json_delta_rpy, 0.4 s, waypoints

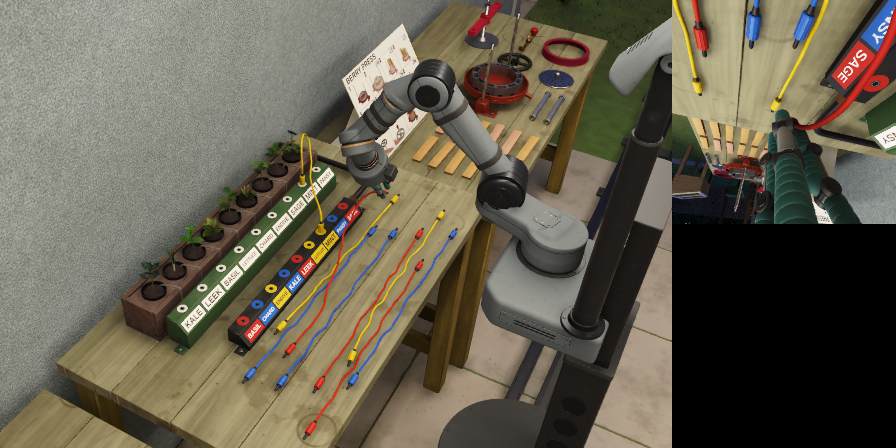R 540 -129 107, -1 -55 -84, 51 72 -47, 17. Base. Camera -121 1398 1417, 35 -67 -66, -87 -49 3

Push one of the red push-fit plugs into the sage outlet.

{"arm": {"position": {"x": 18.6, "y": 17.7, "z": 27.3}, "rotation": {"roll": 18.5, "pitch": -11.0, "yaw": -15.2}, "grip": 0.05}, "base": {"forward": 0.0, "left": -0.1, "turn_left": 0.0}}
